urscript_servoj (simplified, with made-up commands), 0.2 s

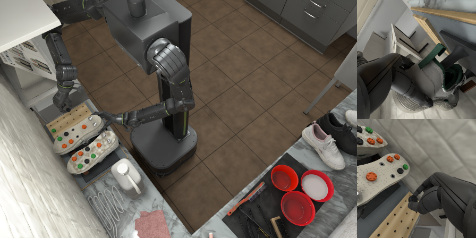R joints 67 49 -98 121 27 -65 80, 453 -129 220, -3 1 -100, 99 15 -3, 7, tips 13 26 104, 13 54 105, 5 38 53, -8 35 48, -18 35 43. L joints -17 5 -32 84 -16 27 -82, 391 -25 129, 100 -3 7, 3 100 -1, 68, tips 14 7 104, 18 -71 106, 4 -76 106, -10 -77 103, -23 -75 92. Torso joints 861. Base. Camera 463 710 1271, -32 -37 -87, -76 65 0
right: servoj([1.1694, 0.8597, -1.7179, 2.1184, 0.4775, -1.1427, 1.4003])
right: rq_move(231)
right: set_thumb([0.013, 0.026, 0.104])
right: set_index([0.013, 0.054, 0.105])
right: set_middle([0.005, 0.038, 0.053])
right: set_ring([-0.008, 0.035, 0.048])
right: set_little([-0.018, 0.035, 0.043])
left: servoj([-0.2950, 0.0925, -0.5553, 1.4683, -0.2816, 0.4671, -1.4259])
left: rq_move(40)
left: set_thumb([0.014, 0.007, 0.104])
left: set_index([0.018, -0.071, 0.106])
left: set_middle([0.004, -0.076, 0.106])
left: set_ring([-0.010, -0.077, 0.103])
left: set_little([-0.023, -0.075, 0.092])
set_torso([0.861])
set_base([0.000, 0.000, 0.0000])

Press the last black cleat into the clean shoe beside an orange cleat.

right: servoj([1.2186, 0.7000, -1.7401, 1.9609, 0.5771, -1.0040, 1.2385])
right: rq_move(255)
right: set_thumb([0.014, 0.038, 0.101])
right: set_index([0.015, 0.043, 0.101])
left: servoj([-0.2928, 0.0933, -0.5561, 1.4657, -0.2812, 0.4685, -1.4244])
left: rq_move(86)
left: set_thumb([0.011, -0.025, 0.106])
left: set_index([0.017, -0.053, 0.103])
left: set_middle([0.003, -0.066, 0.105])
left: set_ring([-0.010, -0.072, 0.103])
left: set_little([-0.022, -0.073, 0.093])
set_base([0.000, 0.000, -0.0002])
